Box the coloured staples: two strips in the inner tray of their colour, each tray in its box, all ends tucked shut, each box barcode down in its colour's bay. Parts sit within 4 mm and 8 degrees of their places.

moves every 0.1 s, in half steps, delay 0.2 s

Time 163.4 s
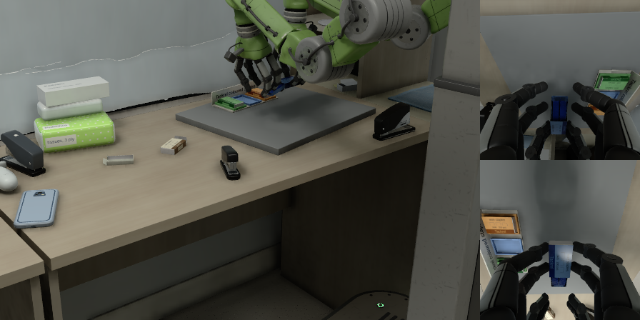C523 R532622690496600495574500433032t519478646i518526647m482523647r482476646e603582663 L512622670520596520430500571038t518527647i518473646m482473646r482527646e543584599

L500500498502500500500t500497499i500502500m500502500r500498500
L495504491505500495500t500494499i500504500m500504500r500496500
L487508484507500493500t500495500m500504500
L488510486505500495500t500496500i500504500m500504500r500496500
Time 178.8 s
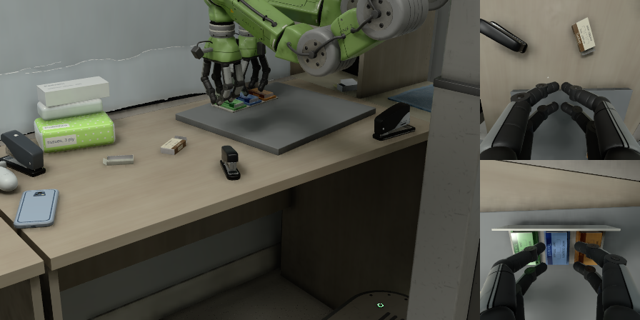C523 R506633710499600501569500572044t519470646i518530647m482530647r482470646e576571677 L488620642500600500430500571002t518509646i518491647m482491647r482509646e544579592

R595472474500522498500
R597478473498522498500
R593478474497522496500
R583476475497520496500
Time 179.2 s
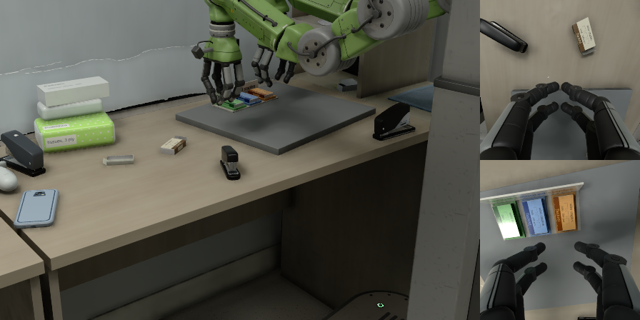C523 R524626705499600501579500561044t519470646i518530647m482530647r482470646e591575670 L489620642500600500430500571002t518509646i518491647m482491647r482509646e544579592

R570478479499516496500
R553482486500512498500
R533488491500508498500
R519494495
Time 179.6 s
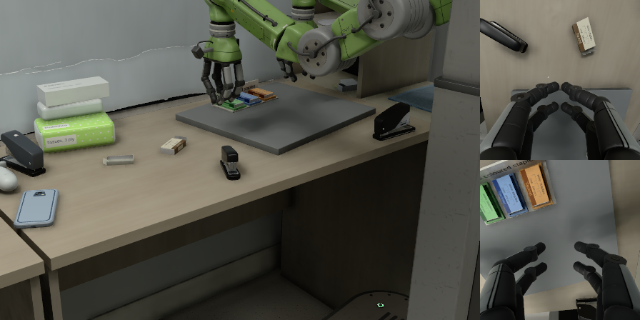C523 R541621700499600501586500550044t519470646i518530647m482530647r482470646e606576664 L489620642500600500430500571002t518509646i518491647m482491647r482509646e544579593

R510496497500502498500
hold
hold
hold
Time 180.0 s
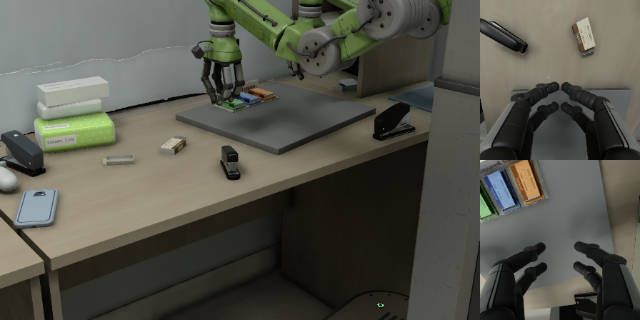C523 R544620699500600501588500548044t519470646i518530647m482530647r482470646e610575662 L489620642500600499430500571002t518509646i518491647m482491647r482509646e544579593

hold
R502500500
hold
hold
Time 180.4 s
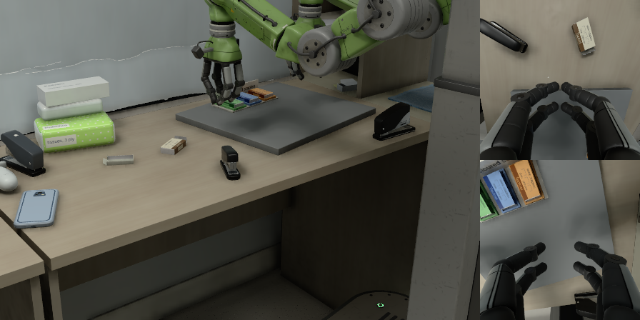C523 R544620699500600500588500548044t519470646i518530647m482530647r482470646e610575662 L489620642500600500430500571002t518509646i518491647m482491647r482509646e544579593

hold
hold
hold
hold
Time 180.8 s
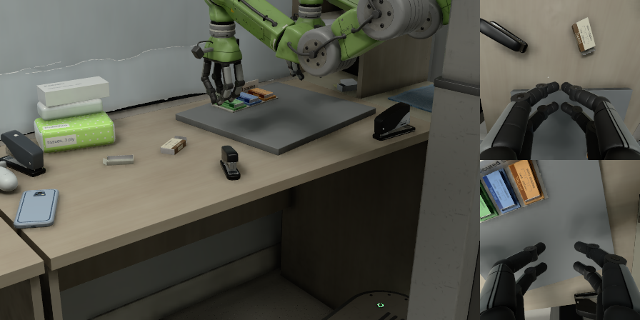C523 R544620700500600500588500548044t519470646i518530647m482530647r482470646e610575662 L489620642500600500430500571002t518509646i518491647m482491647r482509646e544579593

done
